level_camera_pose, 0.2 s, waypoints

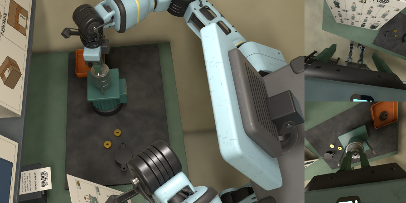R -214 1098 854, 0 100 0, 6 0 100, 24. L -20 877 302, 0 100 0, -22 0 98, 110. Base. Camera 1337, -3 84 54, 100 4 0
R447775464500600500506500600024 L495719325500600500478500598110 B500500500

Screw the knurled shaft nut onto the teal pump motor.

R447775464500600500554500584015
